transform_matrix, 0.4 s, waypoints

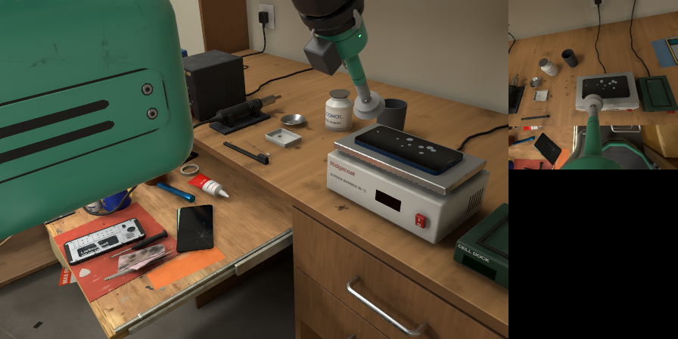R 505 96 300, 57 12 -82, 5 -99 -12, 40. Camera 50 -249 527, 50 70 -50, 79 -61 -7
matrix: 0.823 0.046 0.567 0.505 -0.029 -0.992 0.121 0.096 0.568 -0.116 -0.815 0.300; gripper: 0.040

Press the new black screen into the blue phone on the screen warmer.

matrix: 0.726 0.066 0.685 0.489 -0.052 -0.987 0.150 0.094 0.686 -0.145 -0.713 0.319
